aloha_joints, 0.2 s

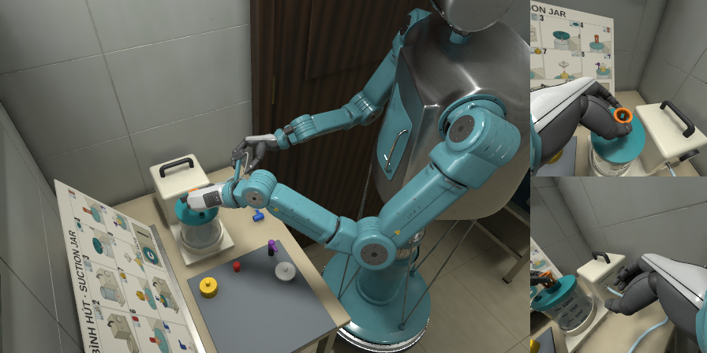R joints 20 10 -40 99 -18 -45 108, 542 -3 920, 47 73 -50, 84 -54 0, 30, tips 15 24 124, 21 70 125, 4 70 126. L joints 31 14 -16 91 15 -53 70, 642 165 969, 43 -64 -64, -83 -56 0, 18, tips 15 -24 124, 15 -68 125, 6 -45 62. Torso joints 355. Base. Camera 419 806 1687, 4 -71 -70, -100 -7 1
[0.548, 0.249, -0.282, 1.588, 0.263, -0.933, 1.221, 0.18, 0.015, -0.024, 0.124, 0.015, -0.068, 0.125, 0.006, -0.045, 0.062, 0.342, 0.174, -0.703, 1.725, -0.310, -0.780, 1.890, 0.31, 0.015, 0.024, 0.124, 0.021, 0.070, 0.125, 0.004, 0.070, 0.126, 0.355, 0.000, 0.000, 0.000]

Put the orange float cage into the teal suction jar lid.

[0.533, 0.248, -0.292, 1.552, 0.257, -0.882, 1.222, 0.03, 0.016, -0.042, 0.119, 0.017, -0.050, 0.120, 0.006, -0.045, 0.062, 0.341, 0.174, -0.702, 1.722, -0.311, -0.777, 1.891, 0.32, 0.015, 0.025, 0.124, 0.021, 0.070, 0.125, 0.004, 0.070, 0.126, 0.356, 0.000, 0.000, 0.000]
